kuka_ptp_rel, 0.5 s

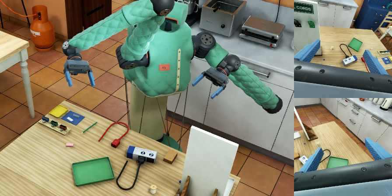R joints 148 -8 92 141 -83 -96 26, 401 -584 482, 92 2 -40, 16 -93 32, 107. L joints 63 32 -36 135 -106 70 21, 581 -31 460, 33 -87 -38, -93 -36 3, 110. Torso joints 613. Camera 1795 -855 1516, -72 31 -62, 36 93 6

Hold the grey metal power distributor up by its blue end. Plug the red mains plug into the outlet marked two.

R: PTP_REL {A1 -7.08, A2 2.73, A3 8.45, A4 -1.70, A5 -0.63, A6 0.75, A7 -6.77}
R: GRIP(73.0)
L: PTP_REL {A1 -1.33, A2 -7.26, A3 -11.40, A4 4.10, A5 -16.83, A6 5.64, A7 11.25}
L: GRIP(52.5)
